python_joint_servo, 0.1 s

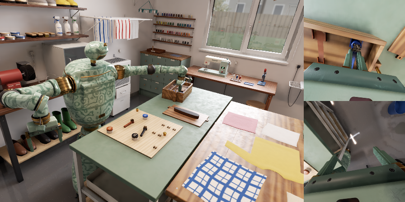R joints 132 81 -109 91 -130 128 -24, 432 -527 174, 1 0 -100, -21 -98 0, 110. L joints 91 76 -74 45 121 -114 19, 416 711 83, 0 0 -100, 21 -98 0, 13. Torso joints 286. Base. Camera 1227 -817 757, -54 73 -42, 78 62 7
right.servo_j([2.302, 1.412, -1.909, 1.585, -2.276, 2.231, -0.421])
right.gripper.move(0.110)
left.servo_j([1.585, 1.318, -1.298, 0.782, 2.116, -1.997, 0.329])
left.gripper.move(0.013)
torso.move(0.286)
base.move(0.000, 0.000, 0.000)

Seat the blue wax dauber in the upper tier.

right.servo_j([2.302, 1.411, -1.909, 1.586, -2.276, 2.231, -0.420])
left.servo_j([1.566, 1.317, -1.299, 0.781, 2.114, -1.973, 0.317])
left.gripper.move(0.007)
